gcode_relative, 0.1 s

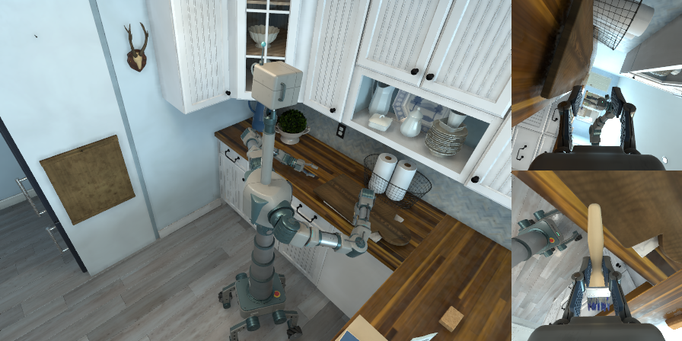R 537 -60 116, 1 0 -100, 93 -37 1, 19. L 459 399 135, 75 -65 -12, 27 14 95, 50. Base. Camera -367 -1041 1469, 21 74 -64, 97 -25 3

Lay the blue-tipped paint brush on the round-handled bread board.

T1 G91 G1 X0.0 Y-0.4 Z0.0 A0.0 B0.0 C0.0 S0.0
T2 G91 G1 X0.0 Y-0.3 Z0.1
M100 (base) 5.6 -11.4 2.1
